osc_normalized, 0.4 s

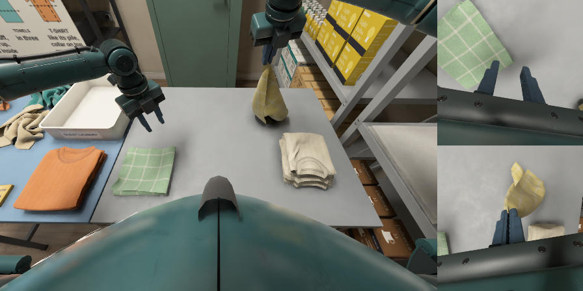R 597 -135 1098, 34 -3 -94, 18 -98 10, 2. L 493 200 948, 3 -7 -100, 69 -72 7, 36. Base. Head 0 53. Camera 104 0 1346, 61 0 -79, 0 -100 0

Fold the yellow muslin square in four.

[-0.032, 0.149, 0.225, -0.119, -0.061, 0.399, 1.00, -0.011, -0.040, 0.065, -0.208, 0.135, 0.188, 0.33, 0.000, 0.000, 0.000, 0.000, 0.000]
